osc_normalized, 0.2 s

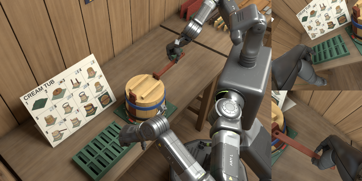R 357 -139 202, -15 11 -98, 95 -25 -17, 6, tips 15 32 124, 16 60 125, 7 45 63, -10 42 56, -22 41 51. L 318 418 233, 0 0 -100, -100 1 0, 59, tips 15 4 124, 15 -97 126, 6 -44 74, -10 -40 66, -21 -39 60. Base. Camera 29 879 1146, 33 -58 -74, -89 -45 -4

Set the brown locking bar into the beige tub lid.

[0.040, 0.153, 0.003, 0.000, 0.000, 0.000, 1.00, -0.004, 0.006, -0.003, 0.000, 0.000, 0.000, 0.000, 0.000, 0.000, 0.000, 0.000, 0.000, -0.003, 0.009, -0.001, -0.002, -0.004, 0.002, 0.000, 0.000, 0.000, -0.23, 0.000, 0.000, 0.000, 0.000, 0.000, 0.000, 0.000, 0.000, 0.000, 0.000, 0.000, 0.000, 0.000, 0.000, 0.000, 0.000, 0.000, 0.000]
